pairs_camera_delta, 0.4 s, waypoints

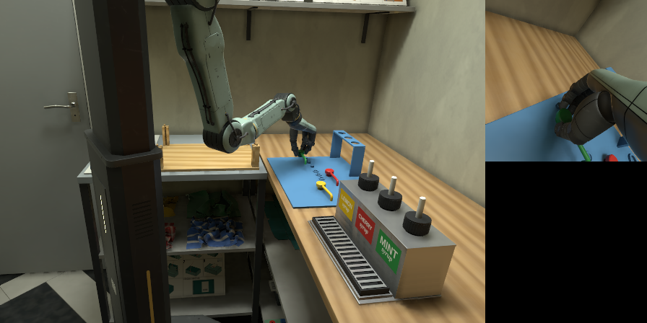R 243 -45 1415, 1 92 40, 78 -26 57, 26, tips 20 35 149, 30 80 150, 8 80 150, -13 49 72. Base. Camera 533, 3 -93 -37

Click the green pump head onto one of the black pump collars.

position x=+14 y=-21 z=-84 rotation rx=-0.3 ry=+6.0 rz=+2.8 grip=-16 thumb thumb_x=+1 thumb_y=+18 thumb_z=-5 index index_x=-1 index_y=-8 index_z=-2 middle middle_x=-1 middle_y=-10 middle_z=-3 ring ring_x=+0 ring_y=+2 ring_z=-5 | base forward=+0 left=+0 turn_left=+0.0
